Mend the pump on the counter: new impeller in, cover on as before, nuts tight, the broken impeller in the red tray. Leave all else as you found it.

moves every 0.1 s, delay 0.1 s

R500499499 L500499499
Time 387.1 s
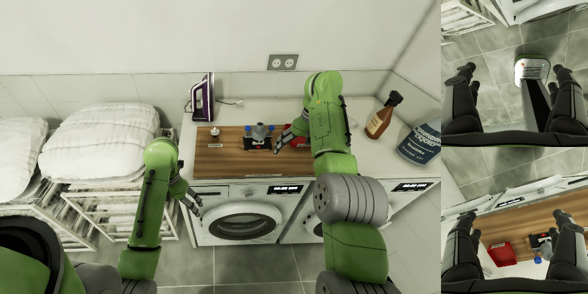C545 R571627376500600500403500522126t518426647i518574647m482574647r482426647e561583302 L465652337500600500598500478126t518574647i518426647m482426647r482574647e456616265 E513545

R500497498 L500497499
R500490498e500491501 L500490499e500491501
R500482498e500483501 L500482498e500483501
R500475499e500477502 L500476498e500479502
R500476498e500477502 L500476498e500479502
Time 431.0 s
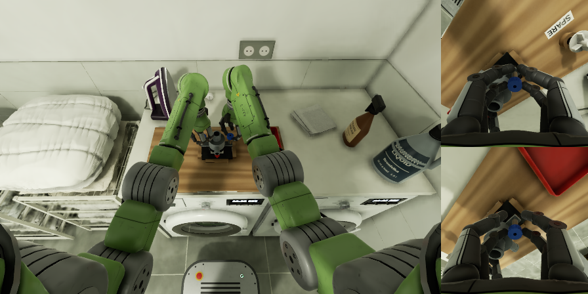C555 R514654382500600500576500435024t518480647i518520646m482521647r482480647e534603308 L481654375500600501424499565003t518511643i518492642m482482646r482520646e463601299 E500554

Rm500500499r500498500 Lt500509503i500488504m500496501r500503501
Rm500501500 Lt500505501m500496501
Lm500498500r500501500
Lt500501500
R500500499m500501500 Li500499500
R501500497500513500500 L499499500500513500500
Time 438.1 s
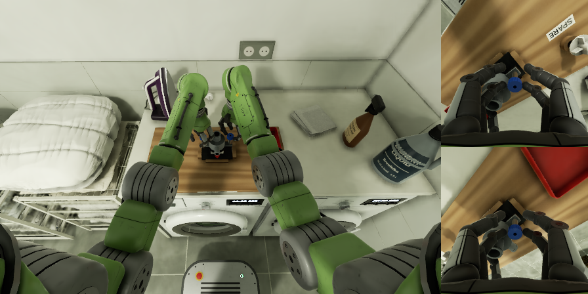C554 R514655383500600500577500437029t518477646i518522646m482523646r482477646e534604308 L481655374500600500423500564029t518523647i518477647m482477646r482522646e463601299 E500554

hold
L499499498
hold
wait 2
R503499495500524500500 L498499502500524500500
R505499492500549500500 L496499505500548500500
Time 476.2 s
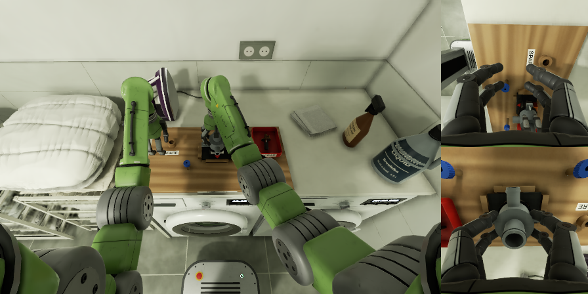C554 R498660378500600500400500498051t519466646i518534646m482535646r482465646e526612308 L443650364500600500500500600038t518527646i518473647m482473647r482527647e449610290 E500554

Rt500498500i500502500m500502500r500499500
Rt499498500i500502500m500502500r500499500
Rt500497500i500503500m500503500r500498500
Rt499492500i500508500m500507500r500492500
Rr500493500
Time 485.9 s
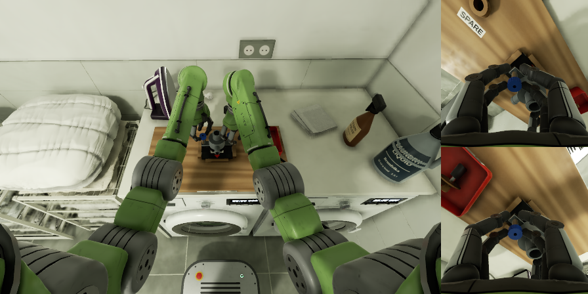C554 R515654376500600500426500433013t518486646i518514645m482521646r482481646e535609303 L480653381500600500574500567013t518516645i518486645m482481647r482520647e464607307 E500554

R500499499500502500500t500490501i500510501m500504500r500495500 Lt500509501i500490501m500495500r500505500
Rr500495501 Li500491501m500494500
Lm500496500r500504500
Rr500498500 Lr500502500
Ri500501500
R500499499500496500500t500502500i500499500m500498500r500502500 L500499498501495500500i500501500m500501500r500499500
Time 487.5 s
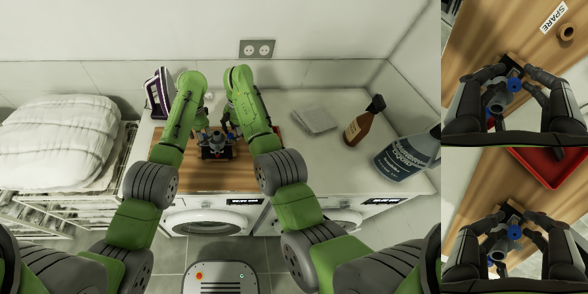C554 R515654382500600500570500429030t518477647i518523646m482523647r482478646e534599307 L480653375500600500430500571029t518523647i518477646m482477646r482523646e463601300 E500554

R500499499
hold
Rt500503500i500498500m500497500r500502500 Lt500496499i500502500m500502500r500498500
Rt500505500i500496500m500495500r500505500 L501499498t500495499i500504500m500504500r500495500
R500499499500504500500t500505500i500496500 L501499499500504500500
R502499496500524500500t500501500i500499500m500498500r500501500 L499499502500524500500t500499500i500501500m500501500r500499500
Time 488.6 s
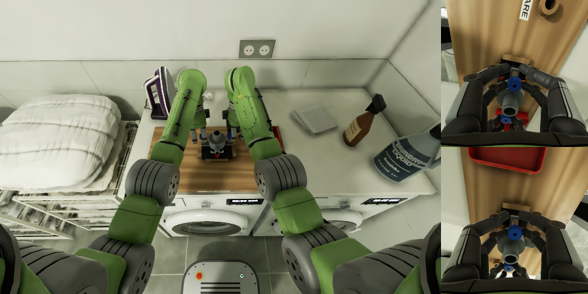C554 R516654379500600500509500400011t518486644i518513643m482520647r482481646e535604305 L479653378500600500491500600010t518513644i518487644m482481646r482520646e463603303 E500554

R496499491500559500500 L503499507501559500500
R495499492500555500500 L504499506500555500500
R497499495500535500500t500498501i500503502m500490497r500508498 L503499503500535500500t500503501i500497502m500507498r500492498
R499499499500508500500t500493502i500509503m500498499r500501499e499500502 L501499500501509499500t500508502i500490503m500501499r500498499e500505503
R502499502499477500500t500490503i500513504m500503500r500497501 L498499496501478500500t500511503i500486504m500497501r500503501
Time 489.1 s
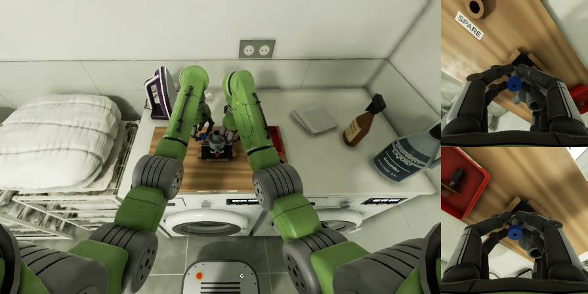C554 R514654376500600501424500435005t518488644i518509643m482520647r482481646e535610303 L481653381500600500576501565004t518511644i518491643m482481646r482519646e465606307 E500554

R504499505500454500500t500491502i500511503m500503500r500496501 L496499493500453500500t500509503m500497501r500504501
R504499507500444500500r500496501 L496499491500443500500m500497501
R503499507500441500500m500501500r500498500 L497500490500441500500t500502500
R501498507500441500500 L500499489500441500500m500499500
R499499507501441500500 L502499489500441500500
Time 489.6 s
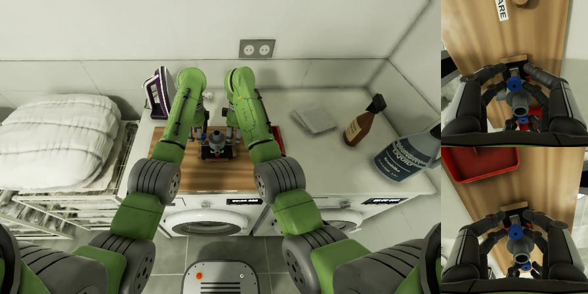C554 R516653379500600500492500400029t518477646i518522647m482523647r482477647e535605305 L479653378500600500509500600029t518522647i518478646m482477647r482523647e463604303 E500554

R497499507501441500500 L504499490500441500500
R496499505500445500500t500502500i500496500m500497500r500503500 L504499492500445500500t500497500i500502500m500504500r500497500e501494496
R497499502500466500500t500505500i500495500m500495500r500505500 L503499495500466499500t500495500i500505500m500506500r500494500
R499499500501492500500m500495500 L501500498500492500500
R502500495501523500500t500501500i500497499m500498499r500502499 L498501501499523500500t500499499i500502499m500503498r500496498
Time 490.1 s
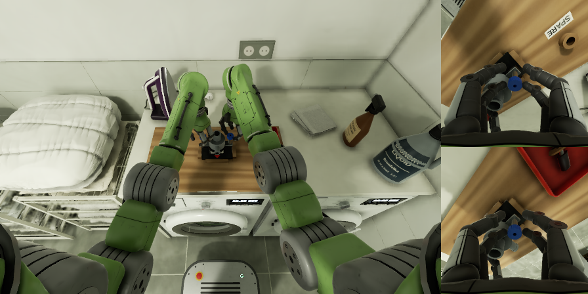C554 R515654383500600500576499435025t518479646i518520647m482521647r482479647e534599308 L481654375500600501424500565025t518520646i518479646m482479647r482522647e463602299 E500554

R505499492501547500500t500502499i500494498m500493498r500506498 L496500504499546500500t500497499i500506498m500507497r500491497
R505500491500557500500t500505498i500489496m500488496r500511496 L496499506500557500500t500494497i500510496m500512495r500486494
R503500491500558501500t500507497i500489495m500486495r500513495 L498498507501559500500m500512496r500486495
R501499490500559500500i500492497 L500499508501559500500
R499499490500559500500r500512496 L502498508500559500500
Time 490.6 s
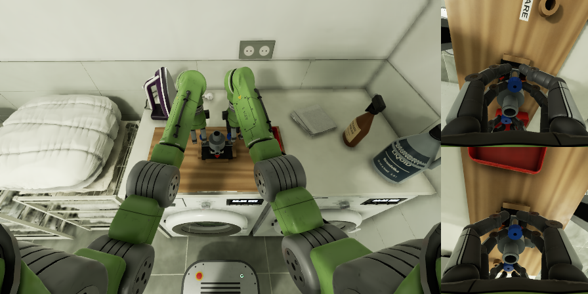C554 R516654379500600500509500400008t518485645i518509643m482520647r482481646e535605305 L479654377500600500491500600008t518513644i518489643m482482646r482520646e463605303 E500554

R497499491500558500500i500499500 L504498507500558500500
R496499492500555500500 L506498506501555500500r500488496
R497499495500535500500t500497501i500504502m500491497r500508498 L504498503501535500500t500502501i500496501m500508497r500491497
R499499498500509500500t500493503i500512504m500498499r500501500 L502499499500509500500t500507502i500490503m500501499r500498499
R502499502500478500500t500490503i500516504m500502500r500496501 L499499495500478500500t500510503i500487504m500497500r500503500
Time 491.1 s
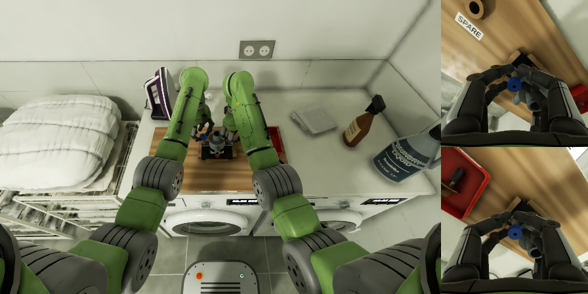C554 R515654376500600501424501435003t518487643i518506642m482520646r482481646e535611303 L481654381500600500576500565006t518513643i518491643m482481646r482519646e465607307 E500554

R504499505500453500500t500492502i500513503m500503500 L496499493500453500500i500489503m500497500r500504500
R504499507500443500500i500508501r500496500 L496499491500442500500m500497500
R503499507500441500500r500498500 L497499490500441500500m500498500
R501499507500441500500e500492506 L499499489500441500500m500499500e498497492
R499499507500441500500 L501500490500441500500
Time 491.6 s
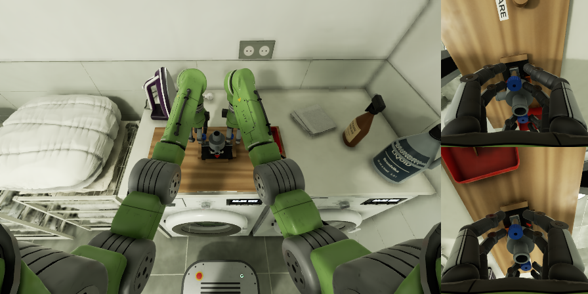C554 R516654379500600500492500400029t518477646i518522646m482523647r482477647e535606305 L479654378500600500509500600029t518522646i518478646m482477646r482523646e463605304 E500554

R497499507500441500500 L504500491500441500500
R496499506501446500500t500502500i500498500m500497500r500503500 L505499492500445500500t500498500i500502500m500502500r500498500
R497499502501466500500t500505500i500495500m500495500r500505500 L503499494500466500500t500495500i500504500m500504500r500496500
R499498499501491500500 L501499497500492500500i500504500m500504500r500496500
R502499496500522500500t500501500i500498500m500498500r500502500e501497500 L498500501500523500500i500504500m500504500r500499500
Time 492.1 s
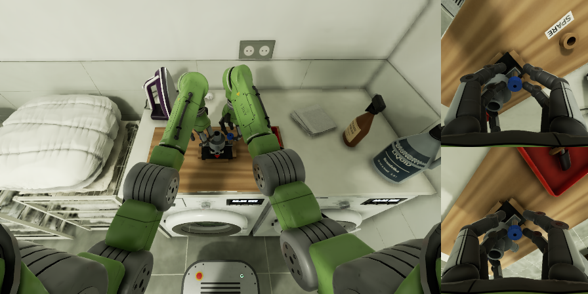C554 R514654382500600500576500435026t518479646i518521646m482521647r482479647e534601308 L481654375500600500424500565026t518520646i518479646m482478646r482522646e463602299 E500554

R505499493500547500500t500502499i500495498m500494498r500507498e503502497 L496499505500546500500t500499499i500503499m500503499r500496499e500502505
R505500491500557500500t500506498i500491497m500489496r500511496 L496499506500556500500t500496498i500507497m500507497r500491497
R503500490500559500500t500507497i500489496m500487495r500513495 L498499507500559500500t500493497i500511496m500511496r500486496
R500499490500559500500i500493497 L499499508500559500500i500509497m500511496r500487496
R498499490500559500500 L501499508500559500500
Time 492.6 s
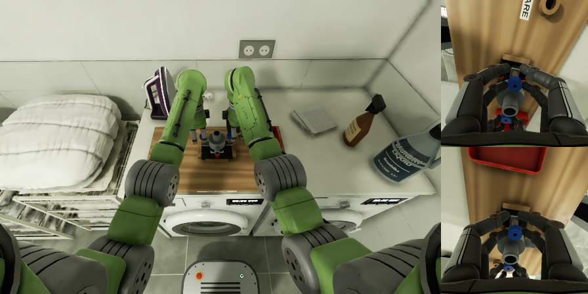C554 R516654380500600500509500400009t518486645i518511644m482520646r482481646e535604305 L479654378500600500491500600011t518514645i518487644m482481646r482520646e463603302 E500554

R496499491500559500500i500499500 L503499507501559500500t500499500
R495499492500555500500 L504498506501555500500i500500499r500489496
R496499495500534500500t500497501i500504501m500491497r500508497 L503499503500535500500t500503501i500496501m500507498r500492497
R499499498500508500500t500493502i500510503m500498499r500501499 L501499500500509500500t500508502i500490503m500501499r500499499
R502499502500478500500t500490503i500514504m500502500r500496500 L498499496501477500500t500511503i500486505m500497501r500503501e499504499
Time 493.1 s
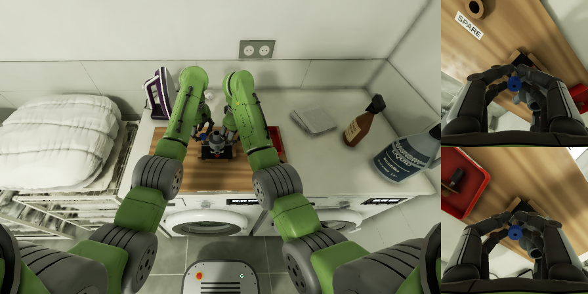C554 R515654376500600500424500435005t518488644i518509643m482520646r482481646e535611303 L481654382500600500576500565004t518511644i518492642m482481646r482519646e464606307 E500554

R504499505500454500500t500492502m500503500e501496503 L496499492501453500500t500509502i500488503m500497501r500504501e497503495
R504499507500443500500r500496501 L496499490500443500500m500497501
R503499507500441500500 L497500490500441500500m500498500
R501499507500441500500r500499500 L500500490500441500500i500499500m500499500
R499499507500441500500 L502499490500441500500
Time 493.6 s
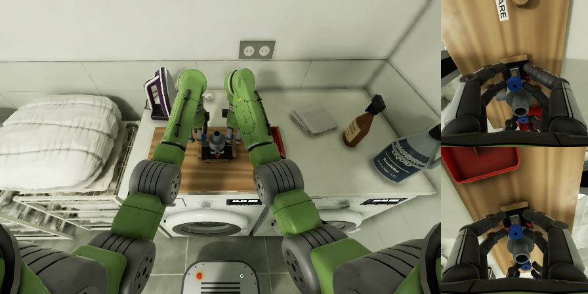C554 R516655379500600500492500400029t518477646i518522647m482523646r482477647e535608305 L479654378500600500508500600029t518523646i518477646m482477647r482523647e463606303 E500554

R497499507500442500500 L504499491500442500500
R495499506501445500500m500499500 L504499492500445500500
R496499502501466500500 L503499494500466500500
R499499499501488500500 L501499497500487499500r500499500
Re500490501
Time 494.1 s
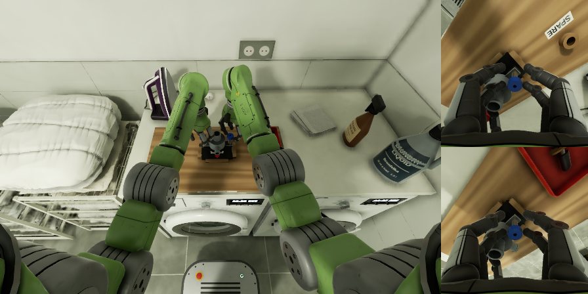C554 R514654383500600500576500435029t518477646i518522647m482523646r482477646e534601308 L481654374500600500424499565030t518523646i518477646m482477647r482523647e463602299 E500554

Re500490502
Re500493502 Le500501503
R500499499
hold
hold
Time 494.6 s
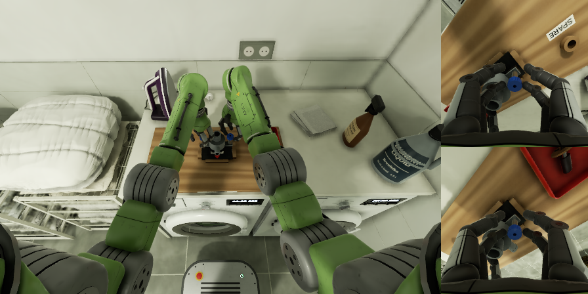C554 R514655383500600500577500436029t518477646i518522647m482523646r482477646e534600308 L481655375500600500422500563030t518523646i518477646m482477647r482523647e463603299 E500554

hold
Rt500504500i500495500m500496500r500504500 L500499498t500495500i500504500m500505500r500495500
R501499498500504500500 L500499498500504500500
R503499495500524500500t500504500m500496500 L498499501500524501500i500504500m500505500r500499500
R505499492500546500500t500501500m500499500r500501500 L496499504500547500500t500499499i500502499m500503499r500495498
R504500491500556501500t500503499i500494498m500493498r500506498 L497500506500557500500t500497498i500506498m500507497r500490496
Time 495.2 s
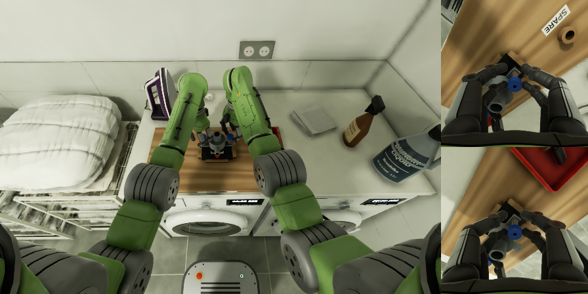C554 R515655382500600500559500419021t518481646i518518647m482521647r482479646e535601307 L480655375500600500441500580021t518518646i518481646m482480647r482522647e463603300 E500554

R503500491500558500500t500506498i500490496m500488496r500511496 L498500507500559500500t500493497i500511496m500512495r500485495
R501500490500559500500t500507497i500489495m500487495r500512496 L501499508500559500500r500485495
R499499490500559500500 L502499507501559500500t500496499
R497499491500559500500t500502499i500497499 L505499506501559500500t500499500i500502499
R496499492500555500500 L506499505500555500500
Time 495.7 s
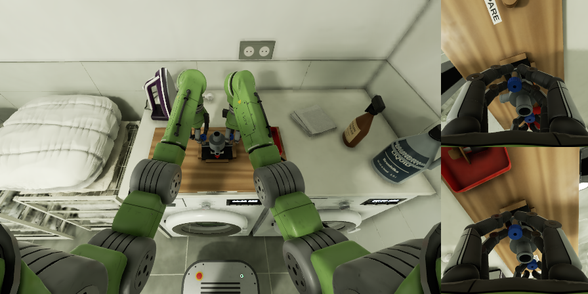C554 R516655377500600501456501410002t518488643i518507642m482520646r482482646e535608304 L479655380500600500544500590004t518511644i518491642m482482646r482520646e464607305 E500554

R497499495500535500500t500497501i500504502m500491497r500507498 L505499503500535500500t500503501i500497502m500507498r500490497
R499499498500509500500t500492502i500511503m500497499r500501500 L502498499501510500500t500508502i500490503m500501499r500498499
R502499502500477500500t500489503i500515504m500502500r500496501 L499499495501478500500t500511503i500487504m500497501r500503500
R504499505500453500500i500513503m500502500r500495501 L497499492500453500500i500489503m500496501r500503500
R504499506500443500500m500502501r500495501 L496499491500442500500r500503500
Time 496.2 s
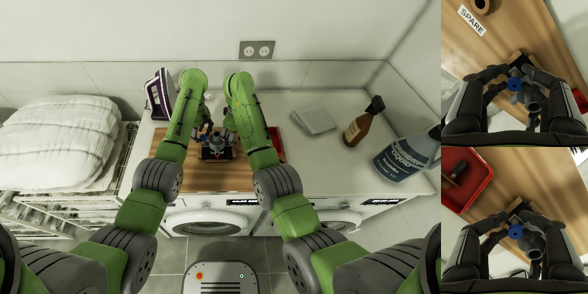C554 R515655376500600500441501419022t518480646i518518645m482522646r482480646e535611303 L480655380500600500559500580022t518520646i518482646m482479646r482521646e464608306 E500554

R503499507500441500500r500498500 L497499490500441500500m500498500
R501499508500442500500 L500500490500442500500
R499499507500442500500e499493506 L502499490500441500500i500499500e500496494
R497499507500441500500 L504499490500441500500
R495499506500445500500t500503500i500498500m500496499r500502500 L504499492500446500500t500497500i500503500m500503500r500497500
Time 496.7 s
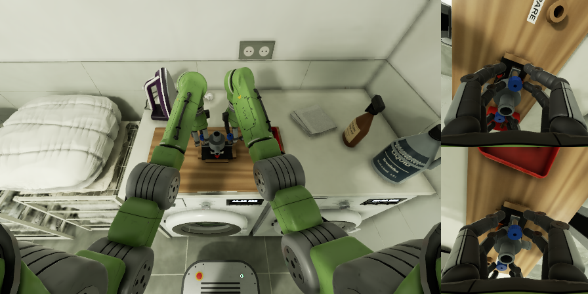C554 R516655381500600500545500411030t518477647i518523646m482524647r482477646e535605306 L480654376500600501455499589029t518523647i518477647m482477647r482524646e463605301 E500554

R497498503501466500500t500505500i500495500m500494499r500505500 L503499495500466500500t500495500i500505500m500505500r500500501
R499499499501492500500 L501500497500492499500m500505500r500501500
R502499495500522500500t500501500i500499500m500498500r500501500 L498499501500522499500t500498499i500504499m500504499r500496499
R504499492500546500500t500503499i500496498m500493498r500505498e503503497 L495499505500546500500t500493498i500510497m500509497r500487497
R505500491500557500500t500506497i500491496m500488496r500510496e503505494 L496499507500557500500t500491497i500514495m500513495r500483495e500503507
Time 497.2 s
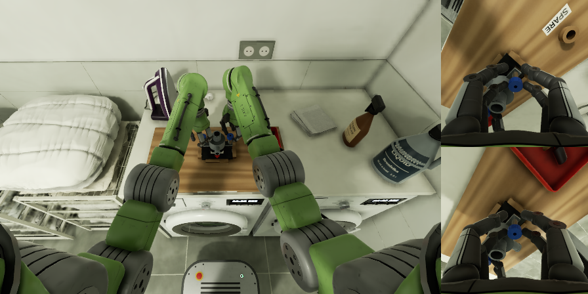C554 R515655382500600500560500420021t518482647i518519646m482521647r482479647e534603308 L480654375500600500441500580019t518518646i518483646m482482646r482523647e463603300 E500554

R503500490500559500500t500507497i500489496m500486495r500512495 L498500507500559501500t500492497
R501499490500559500500i500492497r500512496 L500500507500558501500t500505501i500493502m500501500r500497500
R499499490500559500500i500497499 L502499507500559500500t500507503i500489504r500496500
R497499491500559500500 L504499507500559500500m500501501
R496499493500554500500 L505499506500555500500t500506501i500492501m500498500r500498499
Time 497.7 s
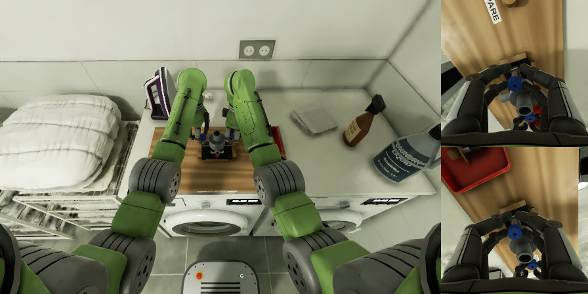C554 R516654377500600500456500410004t518489643i518509642m482520646r482481646e535608304 L480654380500600500544500590015t518516646i518485646m482481647r482521647e464605305 E500554

R497499495500534500500t500497501i500504502m500491497r500507498e498503502 L503499503500535500500t500506500i500493500m500496500r500501499e502509507
R499499498500509500500t500492502i500510503m500498499r500501499 L501500500501509500500
R503499502500478500500t500489503i500513504m500503500r500497501 L498500496501477500500r500502500
R505499505500454500500i500511503m500503500r500496501 L496499492500453500500
R504499507500443500500 L496499490500443500500
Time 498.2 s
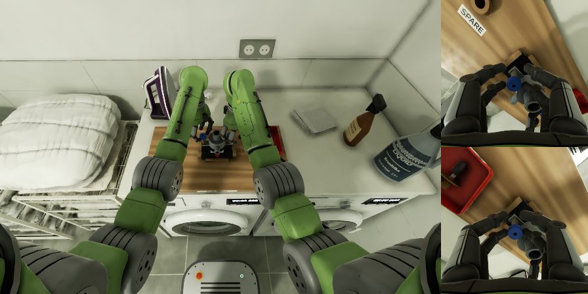C554 R515653376500600500441500419023t518480646i518519646m482522647r482479646e535609303 L480653380500600500559500581029t518523647i518477646m482477647r482522646e464607306 E500554

R503499507500441500500m500501500 L497499490500441500500r500501500
R501499507501441500500 L500499490500441500500
R499499507501441500500 L502499490500441500500
R496499507500441500500 L504499491500442500500m500501500
R495498506500446500500t500503500i500497500m500497500r500503500 L504500492500446500500t500497500i500502500m500504500r500497500
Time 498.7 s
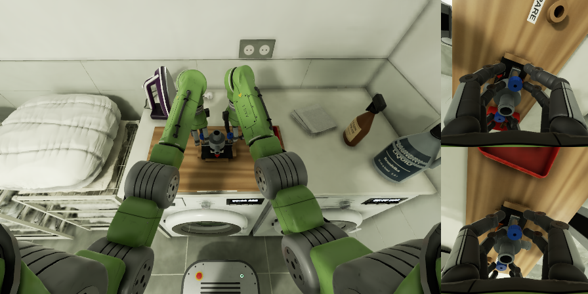C554 R516653381500600500545500411029t518477647i518523647m482523647r482477647e535602306 L480653376500600500455500589030t518523647i518477646m482477647r482523647e463603301 E500554

R497499503501466500500t500505500i500495500m500495500r500505500 L503500494500466500500t500495500i500504500m500506500r500499500
R500499499501492500500i500495500r500505500 L500499497500492500500i500504500
R503499495501522500500t500501499i500497499r500503499 L498499501500522500500t500499500i500501500m500502500r500499500
R505499493500546500500t500503498i500494497m500493497r500508497 L496499505500546500500t500498499i500504499m500505498r500493498
R504500491500557500500t500506497i500490496m500488495r500513495 L496499507500557500500t500495498i500508497m500510496r500488497
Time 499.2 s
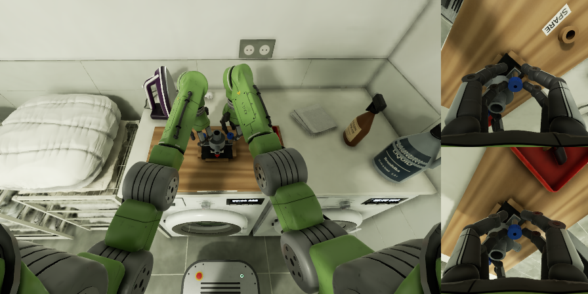C554 R515653382500600500560500420020t518482646i518518646m482520647r482480647e535599307 L480653375500600500441500580022t518518647i518480646m482481647r482523647e463601299 E500554

R503500490500559500500t500507498i500490496m500487495r500514495 L498499507500559500500t500492497i500511496m500513495r500485495
R501500490500559500500i500493498 L500499507500559500500m500513495
R499499490500559500500 L502499507500559500500
R497499491500559500500i500499500 L504499507500559500500t500506503i500493504m500501500r500497500
R496499492500555500500m500488496r500512496 L506499506501555500500t500510503i500488504m500497500r500500501
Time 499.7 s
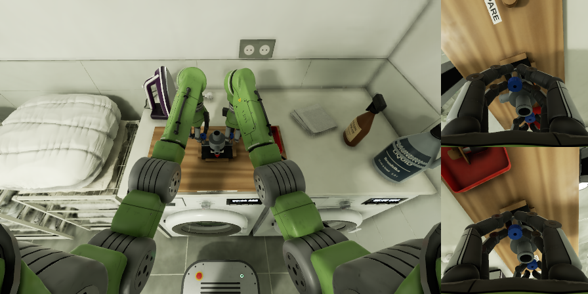C554 R516654377500600500456500410002t518489644i518507642m482520646r482481646e535607304 L479653380500600500545500590004t518511644i518491643m482482646r482521646e464605305 E500554

R497499495500534500500t500497501i500504501m500491497r500508497 L504499503501534500500t500511502i500487503m500494500r500502500
R499499498500508500500t500492502i500511503m500498499r500501499 L501499499500509500500i500492501m500495500r500502500
R502499502500478500500t500489503i500515504m500502500r500496500 L498499496500478500500e499501499
R504499505500454500500t500491502m500503500r500496500 L495500493500453500500m500499500
R504499507500443500500m500502501r500496501 L496500491500442500500m500501500
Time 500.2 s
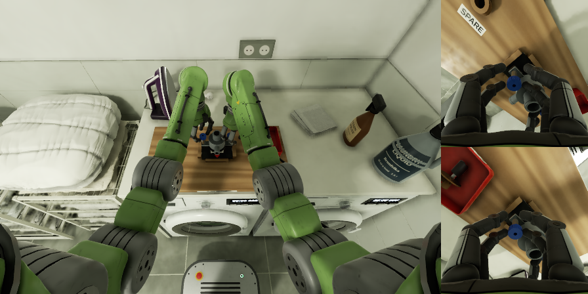C554 R515654377500600500441500419022t518480646i518518645m482522646r482480646e535610303 L480654380500600500559500581029t518523646i518477646m482476647r482522647e464607307 E500554

R503499507500441500500 L498499489500441500500
R501499507500441500500r500499500 L500498489500442500500
R499499507500441500500 L501499490500441500500
R497499506500442500500e498483507 L503500491500441500500e500496497
R495499505501445500500 L505500492500445500500
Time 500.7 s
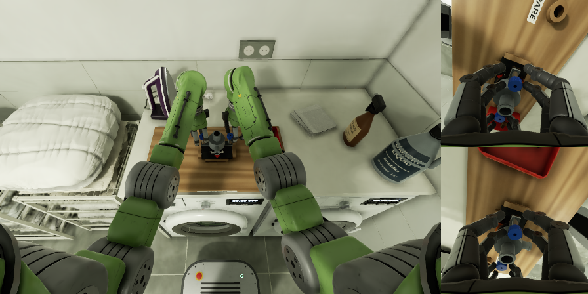C554 R516654381500600499545499411029t518477647i518522646m482524647r482477646e535603307 L480654376500600500455500589029t518523646i518477647m482477647r482523647e463604301 E500554

R496499503501466500500 L503499494500466500500
R499500500500488500500 L501499497500488500500
L500499499500498500500
hold
Rt500503500i500498500m500496499r500502500 Lt500498500i500503500m500503500r500496500
Rt500505500i500496500m500494499r500504500 Lt500496500i500505500m500505500r500494500
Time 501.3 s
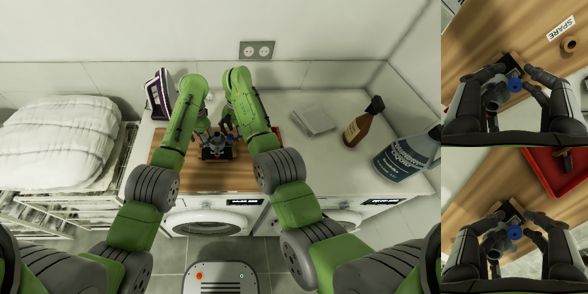C554 R514655383500600500577499437029t518477647i518522646m482523647r482477646e534600308 L481655374500600500423500563029t518523646i518477647m482477647r482523647e463604299 E500554

R501499498501504500500i500496500m500495500r500504500 L500499500500504500500m500505500
R503499496501524500500t500503500i500497500m500499500r500504500 L499499502500524500500t500499500i500501500m500502500r500497499
R505499493500546500500t500502499i500497499m500495499r500504499 L497499504500547500500t500498499i500505498m500506498r500492497
R504500490500557501500t500505498i500492497m500490496r500509497 L496499506500557500500t500495498i500510496m500511496r500487495
R503499490500559500500t500507497i500489496m500486495r500512496 L498499508500559500500t500493497i500511495m500512495r500485494
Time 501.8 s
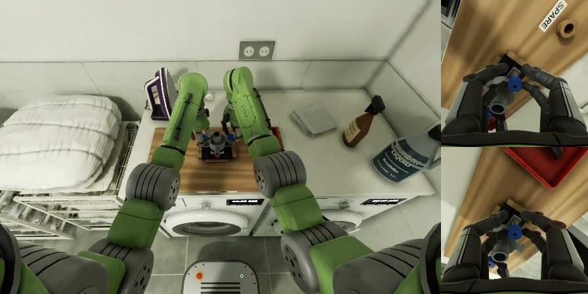C554 R516655381500600500551500414020t518482646i518518646m482521647r482480647e535603307 L480655376500600500449500586021t518519646i518482646m482481647r482521647e463605301 E500554

R501499490499559500500r500511496 L500499508500559500500t500495498i500507497r500486495
R498499490500559500500i500495498 L502499507500559500500i500503499
R496499491500559500500t500494503i500508504m500497500r500501501 L504498506501559500500
R496499492500555500500t500490503i500513504m500501500r500497501 L506498505501555500500
R497499495500534500500t500489503i500514504m500503500r500495501 L504499503500535500500t500503501i500496502m500508497r500491497
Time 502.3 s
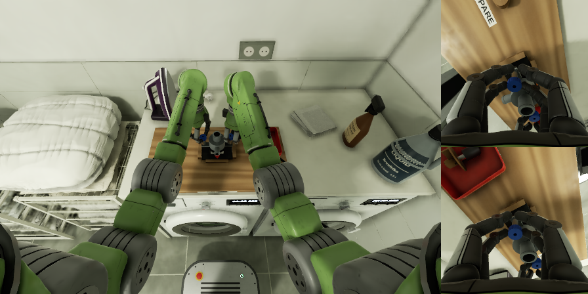C554 R515655377500600500446500416005t518488644i518509643m482520647r482481646e535610303 L480655380500600500554500584004t518513643i518492642m482481646r482519646e464608306 E500554

R499500498500508500500r500495500 L502498500500509499500t500507502i500490503m500501499r500498499
R502499502500478500500t500497500i500504500r500497500 L499498496501477499500t500510503i500486504m500497500r500503500
R504499504500454500500r500499500 L496499492501453500500m500497500r500504500
R504499506500443500500 L496499490500443500500r500504500
R503499507500441500500r500501500 L498499490500442500500
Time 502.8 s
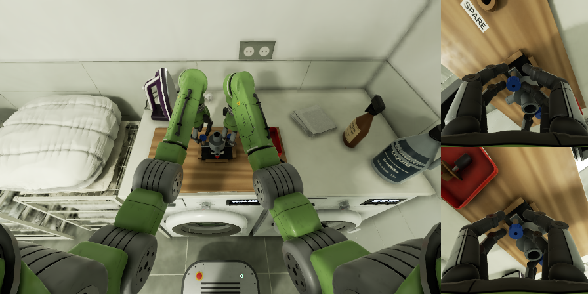C555 R515655377500600500450500413029t518477647i518522647m482523647r482476647e535610303 L480655380500600501550499587025t518522646i518480646m482478646r482521646e464608305 E500554

R501499508500441500500 L500500490500441500500
R499499507500442500500 L501500490499441500500i500499500
R497499507500441500500 L503499490499441500500
R495499505501445500500t500503500i500498500m500497500r500503500 L505499492500445500500t500498500i500502500m500502500r500498500
R496498503501466500500t500505500i500496500m500495500r500505500 L503500494500466500500t500495500i500505500m500504500r500496500
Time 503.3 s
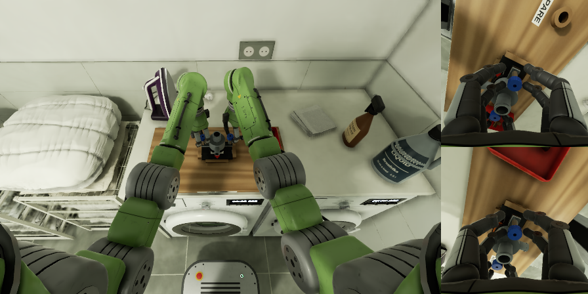C554 R515656382500600499555499416029t518477647i518523646m482523647r482477647e535603307 L480655376500600500446500584029t518523646i518477646m482477646r482523646e463604300 E500554

R500499499501492500500i500496500m500495500 L500499497500492500500
R503499496500523500500t500501500m500497499r500504499e502501499 L498499502500523500500m500504500r500501500
R505499493500547500500t500503498i500494498m500492497r500508497e503506497 L496499505500546500500t500499499i500503499m500503499r500496499e500503506
R504500491500557500500t500507497i500490496m500487495r500513495 L496499506500556500500t500496498i500507497m500508497r500491497
R503499490500558500500i500490496m500487495r500514495 L498499507500558500500t500493497i500511496m500511496r500486496
